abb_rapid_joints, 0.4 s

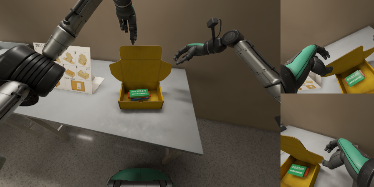R joints 66 48 -37 83 84 -63 33, 644 -207 1014, -2 67 -75, 100 0 -2, 34, tips 15 22 125, 23 71 125, 6 71 125, -10 40 67, -22 39 59. L joints 95 12 -50 71 45 -97 42, 642 34 1121, 0 -6 -100, -100 1 0, 33, tips 15 -23 124, 24 -70 125, 6 -70 126, -10 -40 66, -21 -39 60. Torso joints 219. Base. Head 0 38. Camera 152 0 1269, 68 0 -73, 0 -100 0
T_ROB_R: MoveAbsJ [65.9,48.1,-37.5,82.9,83.7,-63.0,33.3], vmax, fine, tool0;
T_ROB_R: g_MoveTo 33.7;
T_ROB_R: Set_thumb [15.2,22.5,124.6];
T_ROB_R: Set_index [23.3,71.4,125.4];
T_ROB_R: Set_middle [6.3,70.9,125.0];
T_ROB_R: Set_ring [-9.9,40.4,66.6];
T_ROB_R: Set_little [-21.5,39.0,59.5];
T_ROB_L: MoveAbsJ [95.2,11.7,-50.2,70.6,44.6,-96.9,42.5], vmax, fine, tool0;
T_ROB_L: g_MoveTo 32.7;
T_ROB_L: Set_thumb [15.2,-22.7,124.1];
T_ROB_L: Set_index [23.7,-70.3,125.3];
T_ROB_L: Set_middle [6.4,-70.5,125.5];
T_ROB_L: Set_ring [-9.7,-40.2,66.2];
T_ROB_L: Set_little [-21.3,-39.0,59.8];
Set_torso [219.3];
Set_base [0.0,0.0,0.0];
Set_head [0.0,38.0];

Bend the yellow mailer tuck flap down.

T_ROB_R: MoveAbsJ [65.9,48.1,-37.5,83.0,83.7,-63.0,33.3], vmax, fine, tool0;
T_ROB_R: g_MoveTo 33.6;
T_ROB_R: Set_thumb [15.2,23.2,124.3];
T_ROB_R: Set_index [23.1,71.5,125.4];
T_ROB_R: Set_middle [6.3,71.6,125.0];
T_ROB_R: Set_ring [-10.7,40.4,66.1];
T_ROB_R: Set_little [-21.3,39.0,59.5];
T_ROB_L: MoveAbsJ [91.4,12.9,-51.0,73.5,43.3,-95.2,43.8], vmax, fine, tool0;
T_ROB_L: g_MoveTo 20.8;
T_ROB_L: Set_thumb [15.3,-29.3,124.1];
T_ROB_L: Set_index [23.7,-65.4,125.3];
T_ROB_L: Set_middle [6.4,-64.4,124.5];
T_ROB_L: Set_ring [-9.7,-40.2,66.4];
T_ROB_L: Set_little [-21.0,-39.0,60.5];
Set_base [-0.1,0.1,0.0];
